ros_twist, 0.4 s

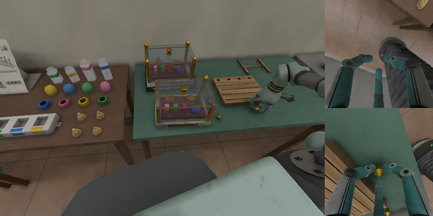R 356 -672 34, 0 -1 -100, -26 97 0, 20, tips 0 -17 146, 16 9 146, -15 9 146. L 299 344 273, 0 0 -100, 67 -74 0, 34, tips 0 25 146, 21 -13 147, -22 -13 147. Base. Camera 93 -26 636, 58 -21 -79, -34 -94 0

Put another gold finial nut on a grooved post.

right_twist: {linear: {x: -0.001, y: 0.001, z: 0.013}, angular: {x: 0.02, y: 0.00, z: 0.00}}
right_gripper: {position: 0.004}
right_thumb: {thumb_x: 0.000, thumb_y: 0.000, thumb_z: 0.000}
right_index: {index_x: 0.000, index_y: 0.000, index_z: 0.000}
right_middle: {middle_x: 0.000, middle_y: 0.000, middle_z: 0.000}
left_twist: {linear: {x: 0.000, y: 0.000, z: 0.000}, angular: {x: 0.00, y: 0.00, z: 0.00}}
left_gripper: {position: 0.034}
left_thumb: {thumb_x: 0.000, thumb_y: 0.000, thumb_z: 0.000}
left_index: {index_x: 0.000, index_y: 0.000, index_z: 0.000}
left_middle: {middle_x: 0.000, middle_y: 0.000, middle_z: 0.000}
cmd_vel: {linear: {x: 0.000, y: 0.000}, angular: {z: 0.000}}
